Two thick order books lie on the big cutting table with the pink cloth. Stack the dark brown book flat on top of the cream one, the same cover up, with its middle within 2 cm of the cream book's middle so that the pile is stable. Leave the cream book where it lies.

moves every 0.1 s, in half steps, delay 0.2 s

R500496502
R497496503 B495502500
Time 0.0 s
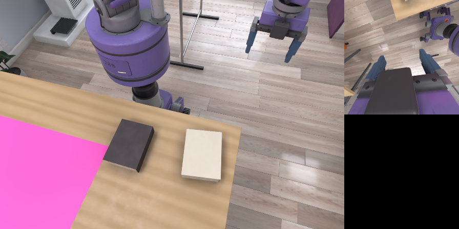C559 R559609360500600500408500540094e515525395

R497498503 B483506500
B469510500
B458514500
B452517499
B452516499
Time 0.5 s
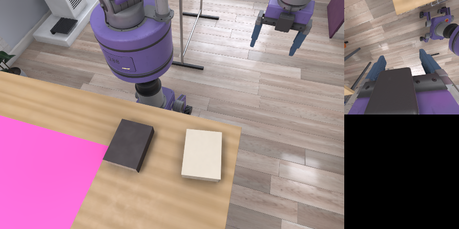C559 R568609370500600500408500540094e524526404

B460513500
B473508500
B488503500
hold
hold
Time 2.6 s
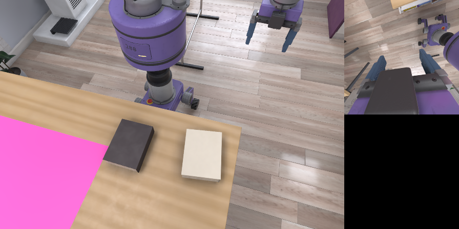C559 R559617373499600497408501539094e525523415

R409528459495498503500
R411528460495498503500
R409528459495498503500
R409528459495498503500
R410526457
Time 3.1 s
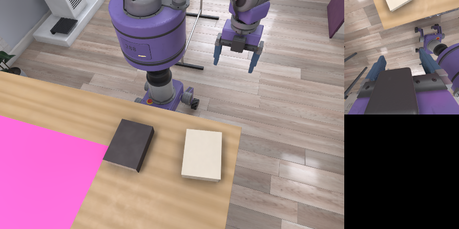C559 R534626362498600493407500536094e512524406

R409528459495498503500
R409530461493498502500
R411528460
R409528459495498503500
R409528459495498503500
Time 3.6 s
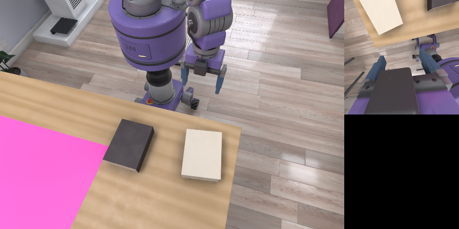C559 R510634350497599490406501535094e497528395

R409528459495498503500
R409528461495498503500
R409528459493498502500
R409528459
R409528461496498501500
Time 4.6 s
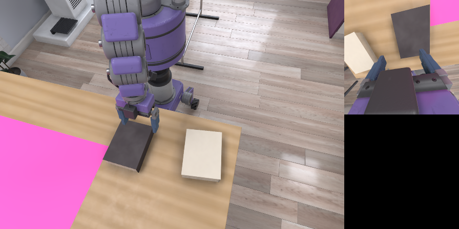C559 R461651327495598483405500531094e462542374

R466510488
R483500496498500501500
hold
hold
hold
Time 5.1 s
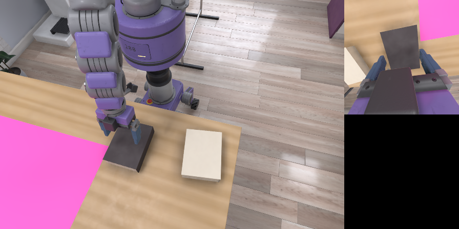C559 R450655322494598481405500530094e456545372

hold
R500498502
R499496504
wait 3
R496500491498500500497
R492504475498500501489
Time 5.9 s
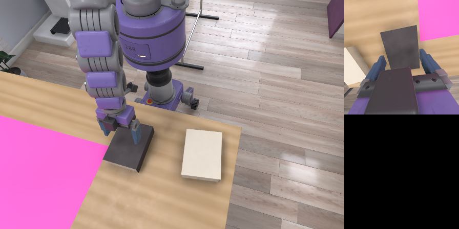C559 R450655322494598480405500530094e456545372

R483512451496500501500
R478518431494500501490
R472528419493500502500
R474530420491500502500
R485522453
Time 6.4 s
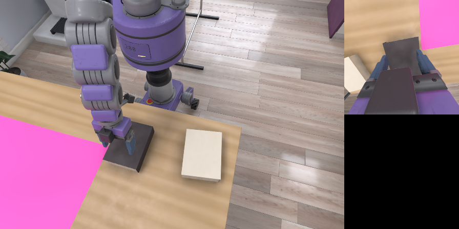C559 R446658309493597478405500530075e453554363

R495504486
Re495506503
Re493508504
Re491512504
Re490514506
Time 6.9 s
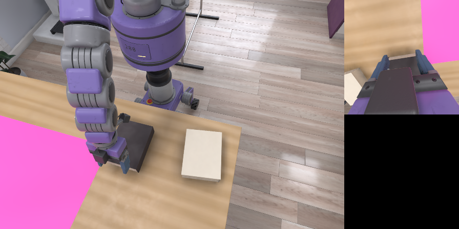C559 R444662300492597475405500530075e452559359

R498500501500500500496
R495528488498500501500
R490556475e497572481
R494562482e499576487
R501570504
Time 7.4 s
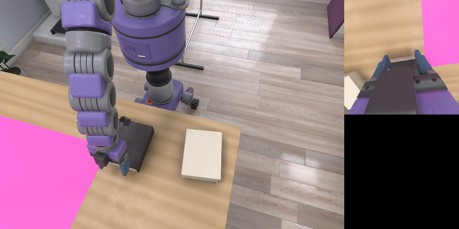C559 R442667297491596474405499531071e452564357

R516566529
R515528541499498498500
R516496553
R519498566
R520500569
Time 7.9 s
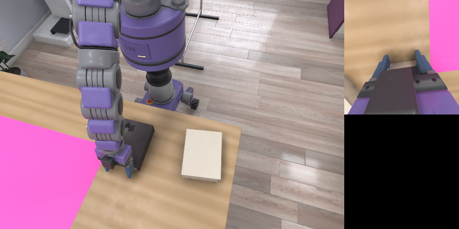C559 R445677304492596473405500530071e456569359

R520498571
R521498573e462474522
R521498575e466476523
R531504586e490480533
R547506604e520484538
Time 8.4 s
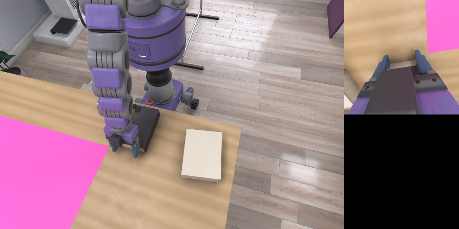C559 R447676318490596474405499531071e458562365

R537504583e532490528
R513502546502500500500e523498514
R500500502500500498500
hold
R501494504
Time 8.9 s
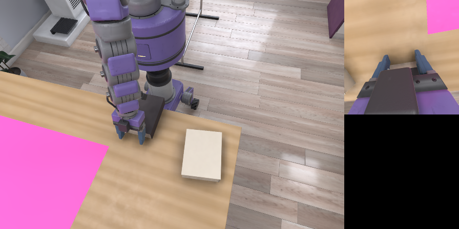C559 R453677330492596473404500530071e460560370

hold
hold
R502496511502500500500
R503498515504500499500
R502500517504502499500
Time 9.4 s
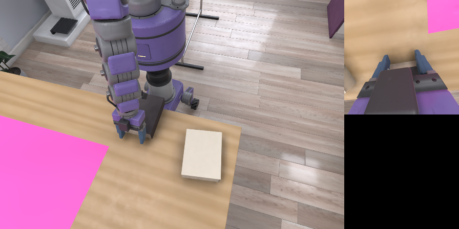C559 R453676331492596473404500530071e460559370

R502502517504502499500
R501500513504500499500
hold
R499500504
hold
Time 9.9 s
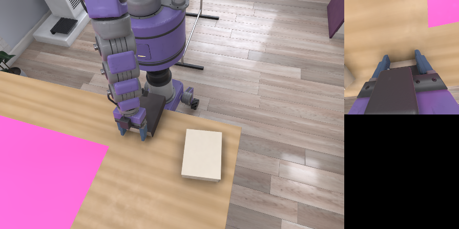C559 R454677333493597477405500530071e459559370

hold
R500494508
R503490515
R503490519
R502492517500500502500
R500484508501498504500
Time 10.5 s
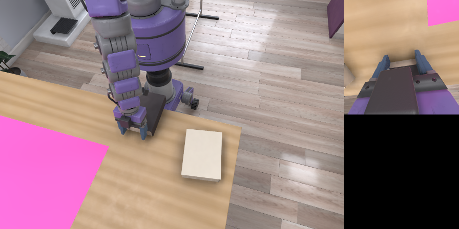C559 R455676335493597477405500530071e460557371

R498470501502498509500
R494452501502496519500
R495438503502494527500
R503440515502492533500
R506452532504492536500
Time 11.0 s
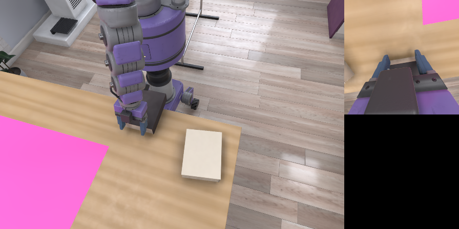C559 R454668337483596478404489527071e471551376

R515472549503492538500
R518486560503492538500
R520492569503494538500
R520492571503494538500
R522490569503492538500
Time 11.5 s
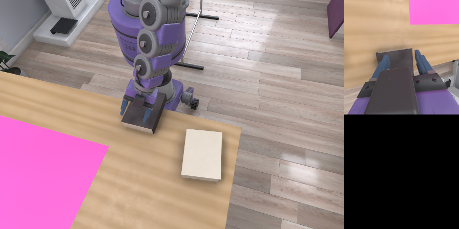C559 R458660348454586477411458519071e504554390

R523490567503492538500
R522492569503492538500
R522492569503492538500
R525492568503492538500
R525490568503494538500
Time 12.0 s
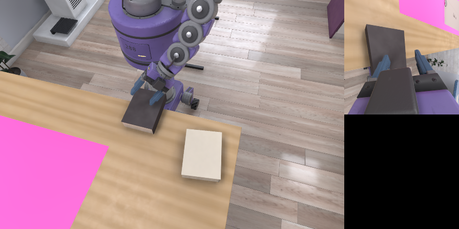C559 R464658366429565474431429512071e531569413

R525496566505494538500
R523504559505494538500e552564550
R519516550504494536500
R513528538504494536500
R505544528503494538500e519602496
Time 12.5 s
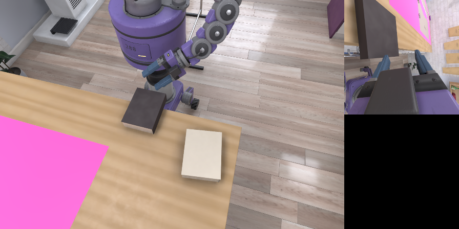C559 R470658383413537469459409505071e546587431

R504556517504494536500e507604471
R500558510504494534500e499602452
R498556508503494530500e494596447
R499542504501494521500
R497524503501496513500
